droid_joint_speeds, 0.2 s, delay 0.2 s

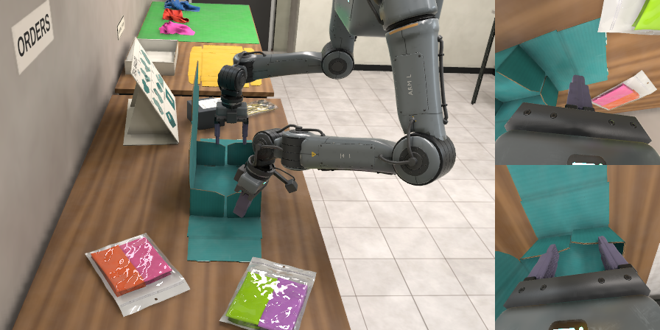R joints -8 7 7 92 -66 -82 -32, 339 -264 100, -2 0 -100, -100 -3 2, 76. L joints -18 26 -34 109 -4 -63 19, 306 150 108, 30 -7 -95, 44 90 8, 0. Torso joints 646. Base. Camera 330 1256 863, -3 -87 -49, -100 0 5

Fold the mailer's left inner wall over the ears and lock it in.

[0.00, 0.00, 0.00, 0.00, 0.00, 0.00, 0.00, 0.20, -0.14, -0.06, 0.37, -0.25, 0.08, 0.40, 0.32, 1.00, 0.000, 0.000, 0.000, 0.00]
